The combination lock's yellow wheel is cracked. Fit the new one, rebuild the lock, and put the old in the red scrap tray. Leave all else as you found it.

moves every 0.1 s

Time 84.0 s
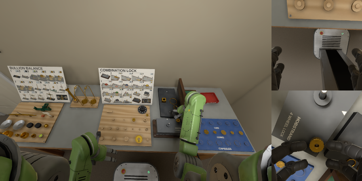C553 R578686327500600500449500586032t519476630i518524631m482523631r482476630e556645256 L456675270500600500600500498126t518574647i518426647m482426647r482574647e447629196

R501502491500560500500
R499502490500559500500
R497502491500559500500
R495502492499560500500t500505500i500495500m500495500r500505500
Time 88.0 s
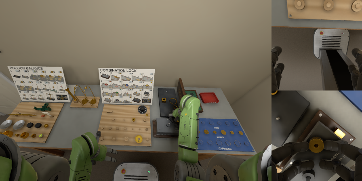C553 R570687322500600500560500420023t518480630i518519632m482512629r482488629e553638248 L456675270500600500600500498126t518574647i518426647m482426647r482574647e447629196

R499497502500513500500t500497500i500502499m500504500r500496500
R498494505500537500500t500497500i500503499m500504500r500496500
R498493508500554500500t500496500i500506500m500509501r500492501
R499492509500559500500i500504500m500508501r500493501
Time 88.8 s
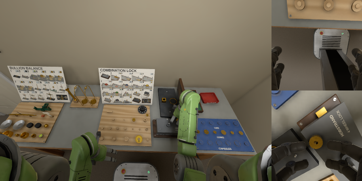C553 R571684328500600500434500425033t518475630i518524631m482523630r482477630e555641255 L456675270500600500600500498126t518574647i518426647m482426647r482574647e447629196

R508502505500559500500m500501500
R509502503500559500500
R509502501500560500500
R509502499500560500500
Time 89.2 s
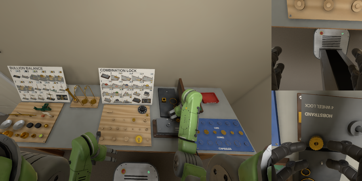C553 R574685329500600500400500504033t518475630i518524631m482524631r482477630e556643258 L456675270500600500600500498126t518574647i518426647m482426647r482574647e447629195

R508502496501559500500
R507502494500559500500
R506502493500559500500
R505502492500559500500
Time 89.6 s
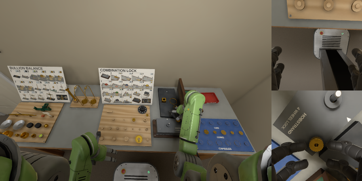C553 R577686327500600500440500580033t518475630i518524631m482524631r482477630e556645257 L456675270500600500600500498126t518574647i518426647m482426647r482574647e447629196

R503502492500560500500
R501502491500560500500
R499503490500559500500
R498502491500559500500
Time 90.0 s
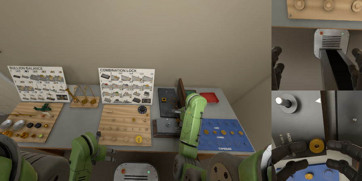C553 R578687323500600500525500597033t518475630i518524631m482524631r482477630e556648254 L456675270500600500600500498126t518574647i518426647m482426647r482574647e447629195

R496501492500559500500t500505500i500495500m500495500r500505500
R494501493500559500500
R494501495500546500500t500504500i500495500m500495500r500505500
R496500498500523500500t500503500i500495500m500495500r500505500
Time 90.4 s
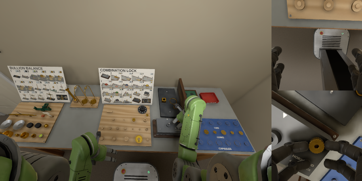C553 R576688321500600500587500548024t518480630i518520631m482520631r482481630e555649251 L456675270500600500600500498126t518574647i518426647m482426647r482574647e447629196

Ri500499499m500495500
R500500499t500498500i500499499m500499500r500501500
Rt500501499i500494497m500497498r500503498
Rt500504497i500489495m500493496r500508496
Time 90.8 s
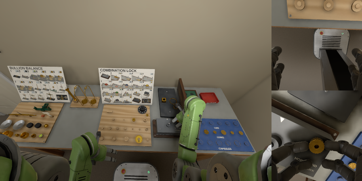C553 R576688321500600500590500544023t518480630i518519631m482516630r482484630e554649251 L456675270500600500600500498126t518574647i518426647m482426647r482574647e447629196

Rt500507496i500486493m500490494r500511494
Rm500492496r500508496
R500499499500496500500t501509497i500485494m500493498r500506498
R502499501500475500500
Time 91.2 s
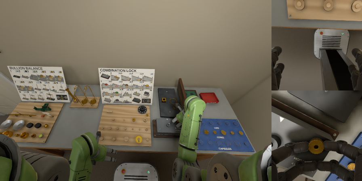C553 R576688321500600500589500546020t518482630i518517630m482507626r482494625e554649251 L456675270500600500600500498126t518574647i518426647m482426647r482574647e447629195

R504499504500453500500t500508497i500486494m500497500
R505499506500443500500t500506497i500488495m500499500r500501500
R504499507500440500500t500504498i500491496m500502501r500498501
R502500508500440500500t500503499i500492497m500504502r500497502
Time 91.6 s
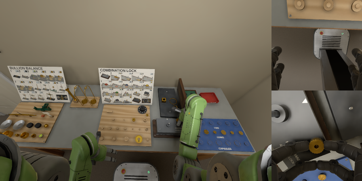C553 R578688323500600500531500595020t519482630i518518631m482507627r482493627e556648254 L456675270500600500600500498126t518574647i518426647m482426647r482574647e447629196

R500500508500440500500t500502499i500493497m500504502r500496502
R498499508501440500500i500495498m500504502r500496502
R496499507501440500500t500502499m500503501
R494500506500440500500i500496498m500503501r500497501
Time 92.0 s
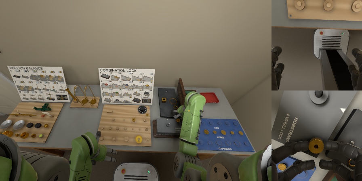C553 R578687327500600500445500584021t519481631i518518631m482512629r482489629e556646256 L456675270500600500600500498126t518574647i518426647m482426647r482574647e447629195

R493500505500441500500t500501500
R492499504501441500500t500502499i500494498m500499500r500501500
R491499502501440500500t500504498i500492496m500497498r500504498
R491500500500440500500t500506497i501490495m500494497r500506497
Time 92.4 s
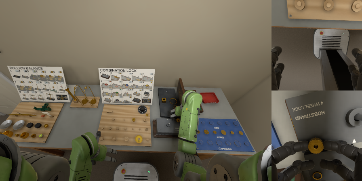C553 R575687329500600500402500521021t519481631i518517631m482512629r482488629e556644257 L456675270500600500600500498126t518574647i518426647m482426647r482574647e447629195

R491499498500441500500
R492499496501441500500r500502499
R493499494501441500500t500505498i501491496m500500501
R494499493500440500500i501492497m500502501r500498501
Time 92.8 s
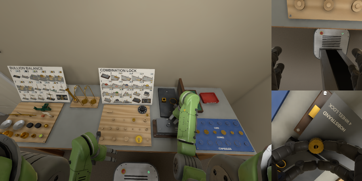C553 R571687328500600500429500429020t519481630i518517631m482508627r482493627e555643255 L456675270500600500600500498126t518574647i518426647m482426647r482574647e447629195

R495499492500440500500t500504499i501494498m500503502r500497502
R497500491500441500500t500503499i501495498m500503501r500496502
R499500491500445500500t500502499i501496499r500498501
R500499494500465500500t500501499i500499499m500499499r500501499
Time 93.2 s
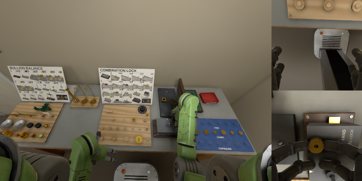C553 R570687324500600500508500400021t519481631i518518631m482511629r482489629e554641251 L456675270500600500600500498126t518574647i518426647m482426647r482574647e447629196

R499498498500487500500t500500499i500501500
Rt500499500m500500499r500501499
R500498501500505500500t500498500i500502500m500502500r500499500
R500493504500525500500t500497500i500502499m500503500r500497500
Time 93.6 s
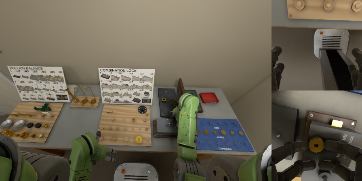C553 R569687324500600500517500402024t519479631i518520632m482510628r482490628e554640250 L456675270500600500600500498126t518574647i518426647m482426647r482574647e447629196

R500488507500547500500t500495500i500505499m500508501r500492501
R502491508500558500500i500506500m500511502r500488502
R504497508500560500500t500499500i500503500m500510502r500490502
R506500507500559500500r500493502
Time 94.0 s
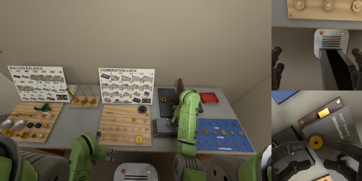C553 R570684327500600500443500418034t519475631i518525631m482521629r482480629e555641255 L456675270500600500600500498126t518574647i518426647m482426647r482574647e447629196

R507502505500559500500m500503501
R508502503500560500500
R509502502500559500500
R509502500500559500500
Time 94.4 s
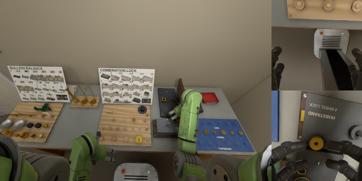C553 R574685329500600500400500493033t519476631i518525631m482523630r482477631e556644258 L456675270500600500600500498126t518574647i518426647m482426647r482574647e447629195

R508502498500559500500
R508502496500560500500
R507502494500560500500
R505502493500559500500
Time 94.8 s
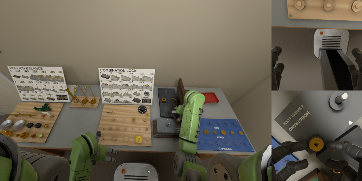C553 R577686328500600500424500565033t519476631i518525631m482523630r482477631e556646257 L456675270500600500600500498126t518574647i518426647m482426647r482574647e447629195

R504502491500559500500
R503502491500559500500
R500502490500559500500
R498502491500559500500
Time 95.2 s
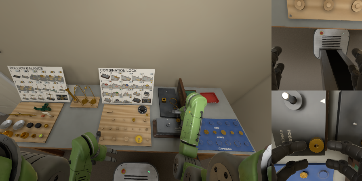C553 R578687324500600500514500599033t519476631i518525631m482523630r482477631e556648254 L456675270500600500600500498126t518574647i518426647m482426647r482574647e447629196

R496502491500560500500t500504500i500497500m500498500r500503500
R494501492500560500500t500506500i500495500m500495500r500505500
R494500494500555500500i500495500r500505500
R496500497500534500500t500503500i500495500m500495500r500505500
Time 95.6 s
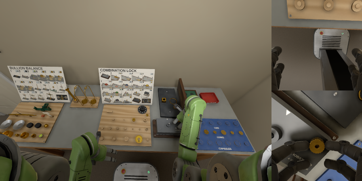C553 R576687321500600500585500553024t519481631i518521631m482520630r482481631e555649251 L456675270500600500600500498126t518574647i518426647m482426647r482574647e447629196

R498500499500512500500t500499500i500495500m500495500r500505500
Rt500497499i500500499m500495500r500505500
Ri500500499m500495500r500505500
Rm500495500r500505500
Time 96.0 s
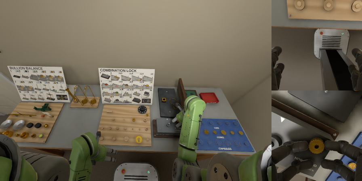C553 R576687321500600500590500544025t519479630i518520631m482514630r482486631e554649251 L456675270500600500600500498126t518574647i518426647m482426647r482574647e447629195

R500500499500500500500m500495500r500505500
Rt500500501m500495500r500505500
Rm500495500r500505500
Rm500495500r500505500
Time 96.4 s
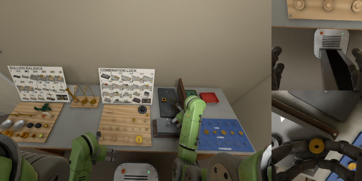C553 R576687321500600500590500544026t519478631i518520631m482508630r482492631e555649251 L456675270500600500600500498126t518574647i518426647m482426647r482574647e447629196

Rt500504499i500497499m500499499r500502499
Rt500508497i500493497m500495496r500505496
Rt500510496i500488494m500491493r500510493
R500499500500496500500i500487494m500490493r500510493
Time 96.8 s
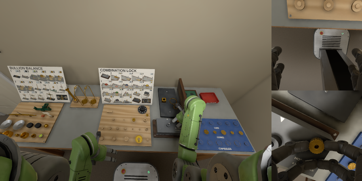C553 R576688321500600500590500544020t519482630i518518630m482506629r482494629e555649251 L456675270500600500600500498126t518574647i518426647m482426647r482574647e447629195

R503499502500476500500t500509496i500486494m500489494r500511493
R505499504500453500500r500511494
R505499506500442500500
R504499507500441500500
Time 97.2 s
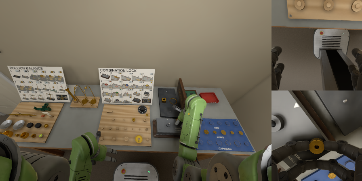C553 R577688322500600500560500580019t519483630i518518630m482506629r482495629e555648253 L456675270500600500600500498126t518574647i518426647m482426647r482574647e447629196

R502499508500441500500
R500499508500440500500
R498499508501440500500
R496499508501440500500
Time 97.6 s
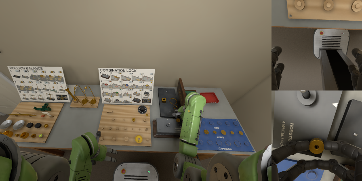C553 R578687326500600500476500597019t519483630i518518630m482506629r482495630e556647256 L456675270500600500600500498126t518574647i518426647m482426647r482574647e447629195

R494499507500441500500
R493499506500441500500
R492499504500440500500
R491499502500440500500
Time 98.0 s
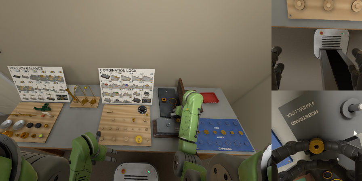C553 R575687329500600500405500532019t519483630i518518630m482506629r482495630e556645258 L456675270500600500600500498126t518574647i518426647m482426647r482574647e447629196

R490499500500441500500
R490499498501441500500
R491499496501440500500
R492500494500441500500
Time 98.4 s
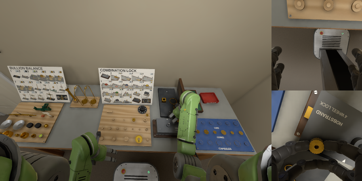C553 R572687328500600500416500446019t519483631i518518630m482506629r482495630e555644256 L456675270500600500600500498126t518574647i518426647m482426647r482574647e447629195

R493500493500441500500
R495499492500441500500
R497500491500440500500
R498499491500444500500
